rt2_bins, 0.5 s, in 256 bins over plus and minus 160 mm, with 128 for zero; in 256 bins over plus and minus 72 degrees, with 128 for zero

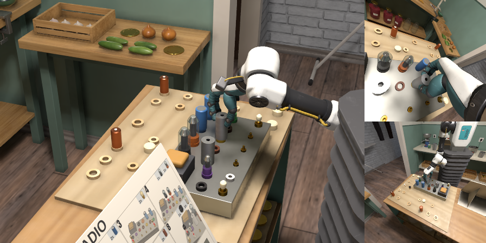R 355 -331 127, 4 -2 -100, 56 -83 3, 24, tips 15 27 124, 23 66 125, 5 65 125, -10 43 56, -22 42 51. Base. Camera 483 873 882, -2 -85 -53, -100 2 0

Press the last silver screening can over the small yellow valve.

0 129 128 117 128 128 128 231 128 128 128 128 128 128 128 128 128 128 128 128 128 128 128 128 128 128
